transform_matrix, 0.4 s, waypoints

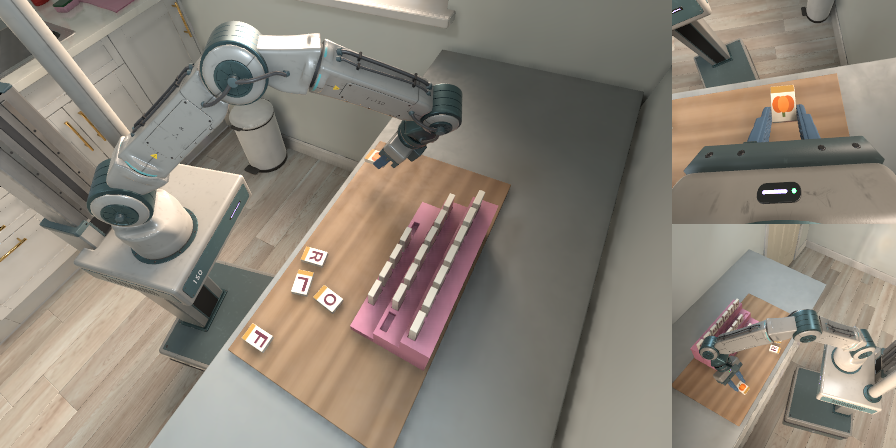R 533 296 102, -51 19 -84, 32 95 2, 35. Base. Camera 669 -281 718, -26 50 -83, 95 30 -11
matrix: -0.800 0.319 -0.509 0.533 0.256 0.947 0.192 0.296 0.543 0.023 -0.839 0.102; gripper: 0.035
base: 0.000 0.000 0.000

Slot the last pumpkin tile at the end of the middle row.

matrix: -0.926 0.365 -0.092 0.556 0.353 0.927 0.124 0.186 0.131 0.083 -0.988 0.210; gripper: 0.026
